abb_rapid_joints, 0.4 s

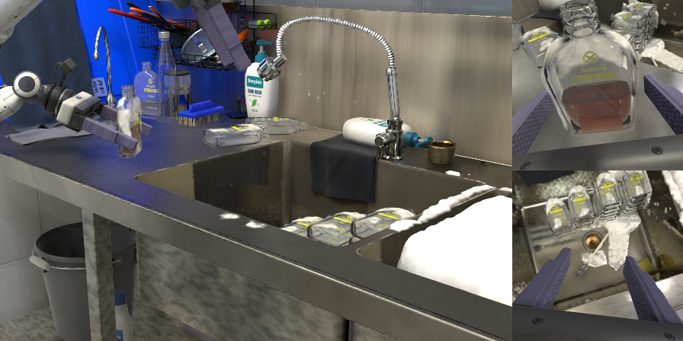R joints -35 133 52 103 -81 79 -110, 528 -309 492, 43 -19 -88, -40 -91 0, 70. L joints 21 19 -18 107 53 -58 155, 573 45 291, 59 -70 -41, -77 -64 0, 120. Torso joints 260. Camera -326 -1219 646, 68 68 -27, 71 -71 0
T_ROB_R: MoveAbsJ [-35.0,133.4,52.3,102.9,-81.4,79.3,-109.7], vmax, fine, tool0;
T_ROB_R: g_MoveTo 70.3;
T_ROB_L: MoveAbsJ [21.0,18.7,-18.4,106.7,53.2,-58.2,155.0], vmax, fine, tool0;
T_ROB_L: g_MoveTo 120.4;
Set_torso [260.0];

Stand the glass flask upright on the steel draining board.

T_ROB_L: MoveAbsJ [20.5,19.2,-18.0,107.9,53.5,-58.3,154.9], vmax, fine, tool0;
T_ROB_L: g_MoveTo 122.2;
